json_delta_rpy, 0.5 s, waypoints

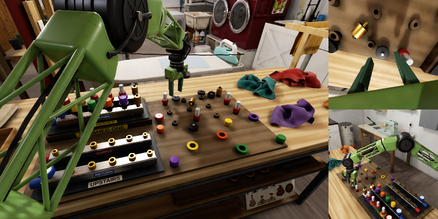R 1051 -164 925, 0 0 -100, -84 55 0, 54. Base. Camera 302 -268 1367, 79 17 -59, 21 -98 0

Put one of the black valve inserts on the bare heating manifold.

{"arm": {"position": {"x": -0.1, "y": -1.9, "z": -39.4}, "rotation": {"roll": 0.0, "pitch": 0.0, "yaw": 0.5}}, "base": {"forward": 0.0, "left": -0.2, "turn_left": 0.0}}
